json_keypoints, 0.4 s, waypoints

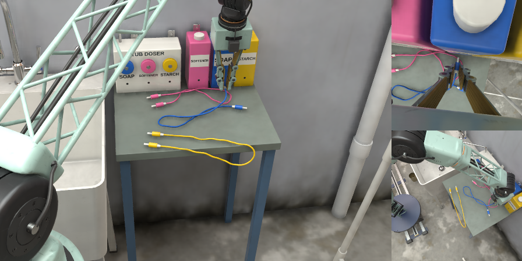R 930 474 58, 6 9 -99, 87 -49 0, 13. Base. Camera -36 -528 926, 51 60 -62, 78 -62 4
{"arm": {"points": [922.9, 463.2, 176.9, 915.2, 482.5, 57.6, 944.3, 466.1, 57.7]}, "base": [0.0, 0.0, 0.000]}

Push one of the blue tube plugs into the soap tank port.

{"arm": {"points": [929.7, 472.0, 177.5, 926.8, 488.0, 58.1, 944.2, 478.1, 58.1]}, "base": [-0.5, 0.3, 0.000]}
